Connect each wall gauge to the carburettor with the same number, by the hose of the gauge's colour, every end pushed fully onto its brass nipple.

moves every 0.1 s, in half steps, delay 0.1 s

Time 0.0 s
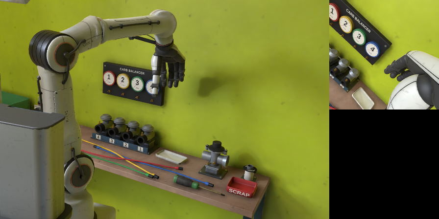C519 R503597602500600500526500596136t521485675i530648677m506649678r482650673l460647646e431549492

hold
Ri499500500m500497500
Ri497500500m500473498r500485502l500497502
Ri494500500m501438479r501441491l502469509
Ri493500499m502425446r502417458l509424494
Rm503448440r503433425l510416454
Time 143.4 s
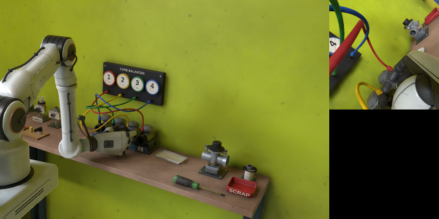C519 R471658644533499594594499467000t526552655i526577657m509564589r486561580l469559573e413564572

R499498498
hold
hold
hold
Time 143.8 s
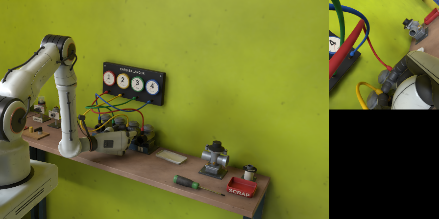C519 R470658644534500594594499466000t527552655i526577657m509564589r486561580l469559573e412563572

hold
hold
R498496497
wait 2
Rt501515492i503485491
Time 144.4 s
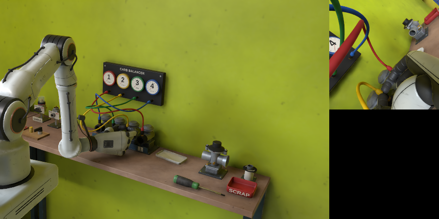C519 R470658644534500594594499466000t526552655i526577657m509564589r486561580l469559573e412563572

R498498497t500503499i500497499
Rt500499500i500501500
R499500498t500498500i500502500
Rt500498500i500502500
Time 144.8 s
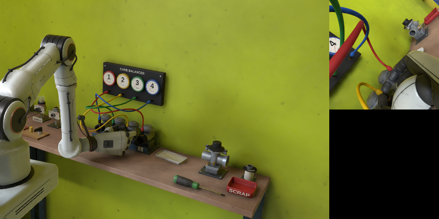C519 R470658644533500594594499467000t526551655i526579658m509564589r486561580l469559573e412563572

Rt500497500i500502500
R501498497t500493500i499509499m500499505r500498503l501498503
Rt499492500i499511499m500499508r500496505l501497504
Rt499496499i499508499m500499508r500497509l501498508
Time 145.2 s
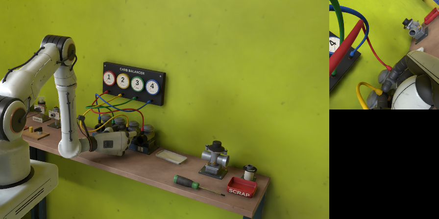C519 R470658644533500594594500467007t526546655i525585657m509563592r486559582l469558574e412563572

Rt499499500i500502500m500500509r500500506l500500505
Rt499501500m500500508r500500504l500500503
R498496489i500499500m499500506r500500503l500500502
R494492478r500499504l501500502
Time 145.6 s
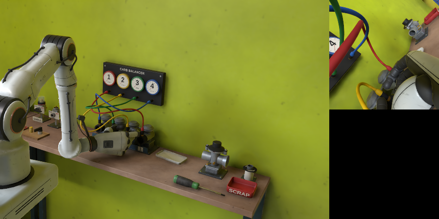C519 R470658644534500594594500466011t525543655i525590657m509562603r486558589l469556581e412563572

R489488462r500500503l501500502
R485486448m500500501r500500503l501500502
R484488435l500499502
R486492422500500500500r500500501
